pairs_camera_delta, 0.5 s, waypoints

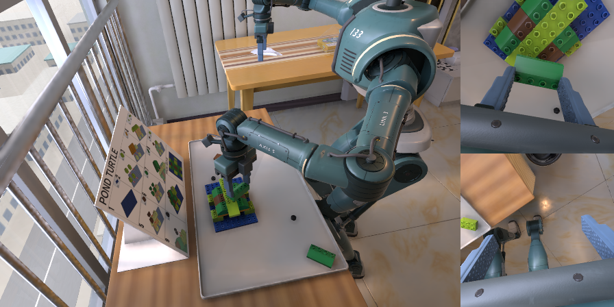R 132 -416 1174, 8 76 64, 19 -64 74, 110. L 23 91 801, 9 77 64, 71 -50 50, 56. Base. Camera 700, -8 -76 -64

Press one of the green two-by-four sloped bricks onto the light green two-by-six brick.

R: position x=+0 y=+0 z=+0 | L: position x=-32 y=-6 z=+34 rotation rx=+2.3 ry=+23.3 rz=+19.5 grip=-10 | base forward=+0 left=+0 turn_left=+0.0
